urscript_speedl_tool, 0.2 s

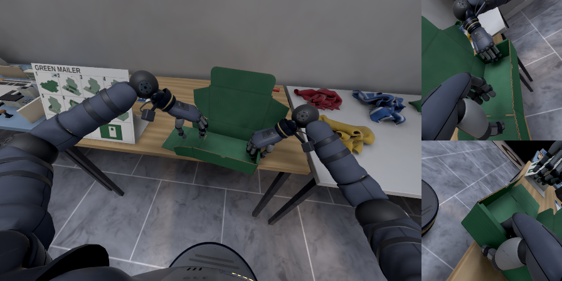R 185 497 351, 0 100 0, -100 0 0, 1, tips 22 42 122, 23 61 126, 4 56 124, -12 55 119, -27 54 109. L -67 400 379, 4 100 0, -99 4 -9, 45, tips 15 -17 124, 21 -77 126, 4 -77 125, -13 -77 122, -28 -79 109. Base. Head 8 49. Camera 1300, 0 75 66, 100 0 0

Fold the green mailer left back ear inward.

speedl(in_tool([0.000, 0.000, 0.000, 0.00, 0.00, 0.00]), a=5) # right
rq_move(255) # right
set_thumb([0.000, 0.000, 0.000]) # right
set_index([0.000, 0.000, 0.000]) # right
set_middle([0.000, 0.000, 0.000]) # right
set_ring([0.000, 0.000, 0.000]) # right
set_little([0.000, 0.000, 0.000]) # right
speedl(in_tool([-0.008, -0.019, 0.014, -0.04, 0.01, 0.31]), a=5) # left
rq_move(133) # left
set_thumb([0.000, 0.000, 0.000]) # left
set_index([0.000, 0.000, 0.000]) # left
set_middle([0.000, 0.000, 0.000]) # left
set_ring([0.000, 0.000, 0.000]) # left
set_little([0.000, 0.000, 0.000]) # left
set_base([0.000, 0.000, 0.00])
set_head([0.00, 0.00])
